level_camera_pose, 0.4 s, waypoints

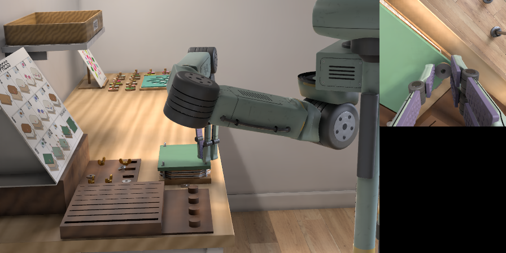R 24 510 1588, 0 100 0, 66 0 -75, 22. Base. Camera 587, -1 27 96, 100 3 0
R506628647500600500566500425022 B500500500

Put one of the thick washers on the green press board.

R506629647500600500566500425019
